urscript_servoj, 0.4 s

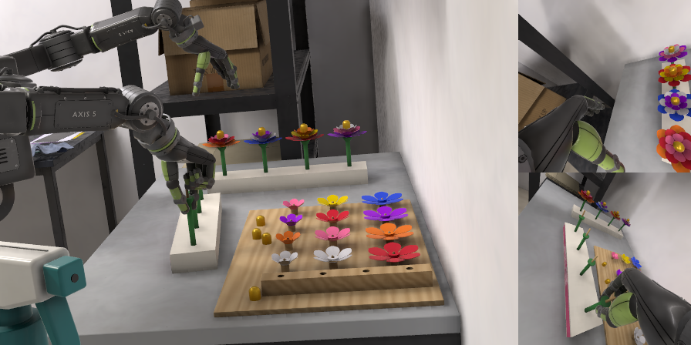R joints 79 127 -87 132 101 -44 -16, 260 -435 113, 2 1 -100, 96 28 2, 0, tips 15 35 124, 16 56 126, 7 44 67, -10 42 59, -22 40 54. L joints 98 12 -81 64 -117 80 -128, 646 37 236, 0 0 -100, -100 0 0, 96, tips 15 12 123, 21 -106 124, 4 -106 125, -13 -107 122, -28 -104 102. Torso joints 379. Base. Camera -398 -1589 482, 56 79 -24, 80 -59 -10
servoj([1.3720, 2.2116, -1.5189, 2.3008, 1.7687, -0.7635, -0.2827]) # right
rq_move(255) # right
set_thumb([0.015, 0.035, 0.124]) # right
set_index([0.016, 0.056, 0.126]) # right
set_middle([0.007, 0.044, 0.067]) # right
set_ring([-0.010, 0.042, 0.059]) # right
set_little([-0.022, 0.040, 0.054]) # right
servoj([1.7106, 0.2131, -1.4120, 1.1114, -2.0348, 1.3939, -2.2413]) # left
rq_move(0) # left
set_thumb([0.015, 0.012, 0.123]) # left
set_index([0.021, -0.106, 0.124]) # left
set_middle([0.004, -0.106, 0.125]) # left
set_ring([-0.013, -0.107, 0.122]) # left
set_little([-0.028, -0.104, 0.102]) # left
set_torso([0.379])
set_base([0.000, 0.000, 0.0000])

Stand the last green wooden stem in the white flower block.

servoj([1.3793, 2.2024, -1.5859, 2.2988, 1.7247, -0.7205, -0.2835]) # right
set_thumb([0.016, 0.042, 0.122]) # right
set_index([0.017, 0.049, 0.124]) # right
set_middle([0.006, 0.044, 0.067]) # right
set_little([-0.021, 0.040, 0.054]) # right
servoj([1.7118, 0.2126, -1.4114, 1.1103, -2.0340, 1.3947, -2.2424]) # left
